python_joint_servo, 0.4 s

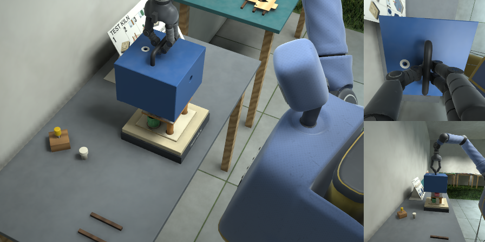R joints 146 25 -115 111 -72 46 -22, 625 -61 1212, 1 1 -100, -97 -26 -1, 0, tips 0 -4 175, 15 5 176, -15 6 176. Torso joints 571. Base. Camera -203 842 2164, 42 -54 -73, -75 -66 5
arm.servo_j([2.541, 0.431, -2.011, 1.940, -1.261, 0.799, -0.389])
arm.gripper.move(0.000)
arm.move_thumb(0.000, -0.004, 0.175)
arm.move_index(0.015, 0.005, 0.176)
arm.move_middle(-0.015, 0.006, 0.176)
torso.move(0.571)
base.move(0.000, 0.000, 0.000)

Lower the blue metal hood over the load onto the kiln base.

arm.servo_j([2.563, 0.472, -2.007, 1.992, -1.274, 0.813, -0.384])
arm.move_thumb(0.000, 0.020, 0.161)
arm.move_index(0.015, -0.012, 0.167)
arm.move_middle(-0.015, -0.011, 0.168)
